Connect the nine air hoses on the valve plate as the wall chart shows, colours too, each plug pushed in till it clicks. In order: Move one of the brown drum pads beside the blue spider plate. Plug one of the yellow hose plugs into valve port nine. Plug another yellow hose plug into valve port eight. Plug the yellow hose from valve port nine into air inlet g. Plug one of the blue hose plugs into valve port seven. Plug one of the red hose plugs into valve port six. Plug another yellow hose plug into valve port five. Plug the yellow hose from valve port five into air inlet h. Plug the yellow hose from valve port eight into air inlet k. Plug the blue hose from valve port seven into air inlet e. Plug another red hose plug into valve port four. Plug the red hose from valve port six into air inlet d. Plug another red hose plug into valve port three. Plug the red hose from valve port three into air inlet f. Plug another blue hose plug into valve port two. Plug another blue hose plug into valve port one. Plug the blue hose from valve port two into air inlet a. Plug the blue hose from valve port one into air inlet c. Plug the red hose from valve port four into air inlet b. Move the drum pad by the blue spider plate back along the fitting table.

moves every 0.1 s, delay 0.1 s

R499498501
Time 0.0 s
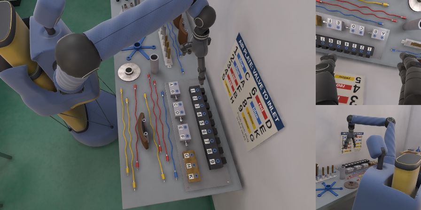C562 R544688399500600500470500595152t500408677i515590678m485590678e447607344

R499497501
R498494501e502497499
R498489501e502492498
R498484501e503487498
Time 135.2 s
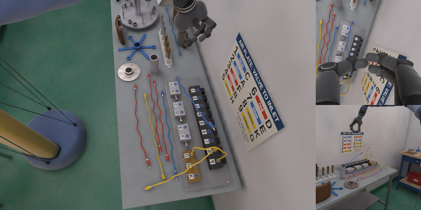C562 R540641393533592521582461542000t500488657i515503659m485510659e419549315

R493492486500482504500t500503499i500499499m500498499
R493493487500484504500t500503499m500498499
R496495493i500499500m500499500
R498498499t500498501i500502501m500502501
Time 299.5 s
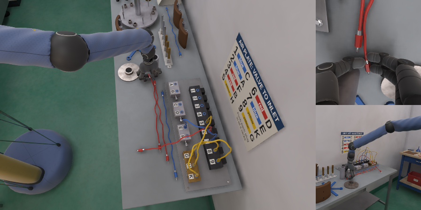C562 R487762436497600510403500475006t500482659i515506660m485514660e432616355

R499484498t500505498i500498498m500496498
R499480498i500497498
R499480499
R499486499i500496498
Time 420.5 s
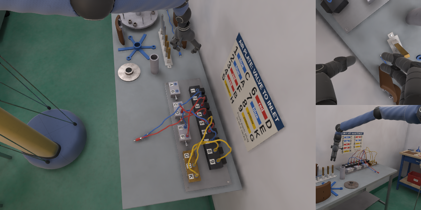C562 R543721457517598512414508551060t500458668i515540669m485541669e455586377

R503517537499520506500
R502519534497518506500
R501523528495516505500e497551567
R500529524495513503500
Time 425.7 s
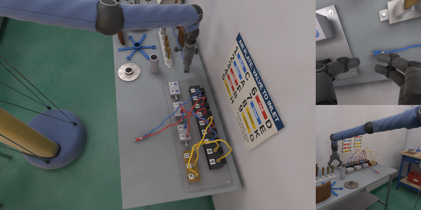C562 R546749446502600495521505598033t500470658i515526660m485525660e455622401

R496493496502532499500t500503500i500496500m500496500
R496495496502531498500t500507500m500497500
R496495495501532498500t500506499i500497499m500498499
R496496496502532499500t500502500i500499500m500499500
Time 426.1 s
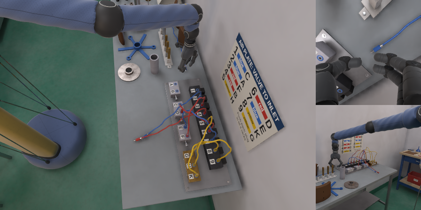C562 R545747445502600496564502576024t500475658i515521660m485521660e455621397

R496498497502532499500t500501499i500497499m500497499
R497499497501532499500t500506497i500494497m500494497
R497500497501532499500t500501500i500499500m500499500
R497502498501532499500i500502501m500502501
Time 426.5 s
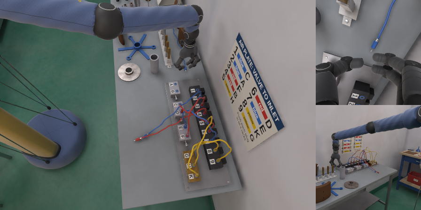C562 R545748444501600497593500536015t500480656i515517658m485517658e455622395

R497505498501532500500t500498502i500504502
R497507499501530501500
R496505499500518500500
hold
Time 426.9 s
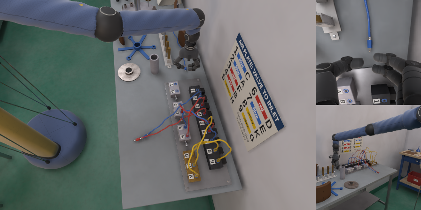C562 R545751444499600498600501492019t500478658i515520660m485520660e454627398

hold
R497497497
R497498499
R498503509501496500500
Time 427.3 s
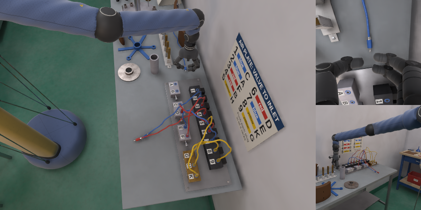C562 R545751444500600498600500490020t500478658i515520660m485520660e454627398

R499509519501492500500
R498512525500490500500
R498511524500490499500
R497509516500494499500
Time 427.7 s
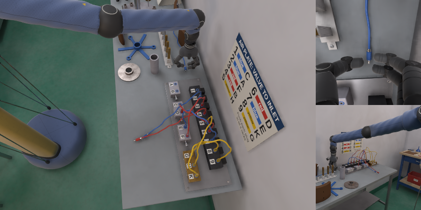C562 R545756453499600499600501502020t500478658i515520660m485520660e452633409

R496507507500498499500
R495506501
R495506498
R494506498
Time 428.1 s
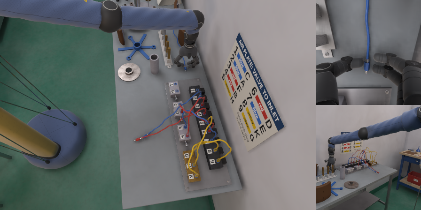C562 R546761457499600498600501506020t500478658i515520660m485520660e450637421

R492504499
hold
hold
R492499497
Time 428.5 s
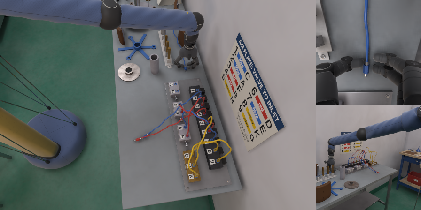C562 R546763457499600498600501506019t500478658i515520660m485520660e449638426

R492500497500500500500
hold
Ri500502502m500501501
hold
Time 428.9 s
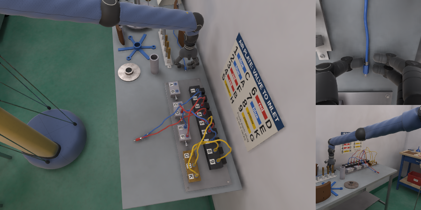C562 R546764457499600499600501506019t500478658i515519659m485520659e448638431

hold
R491498497t500500501i500503502m500502501e499502503
R491497497t500504501i500498502m500497501e500501497
R491498497t500505501i500496501m500496501e500502498
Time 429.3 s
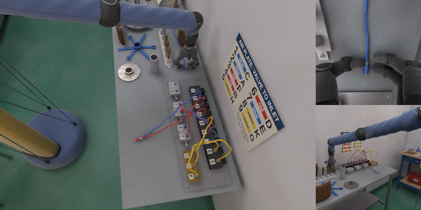C562 R546763457499600498600501506019t500478658i515520659m485520659e448638430

R491499496e498503505
R491500497t500504500i500496500m500495500e495504510
Rt500503500i500496501m500495500e495505512
Rt500498500i500496501m500500501e495505511
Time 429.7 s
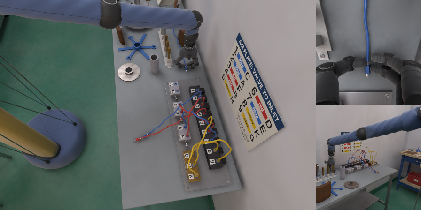C562 R546763457500600498600501506009t500484658i515515659m485515660e449637427

Ri500496501m500501500e495505511
Ri500496500e495506511
Ri500496501e495506511
R491499497i500496501e495506511
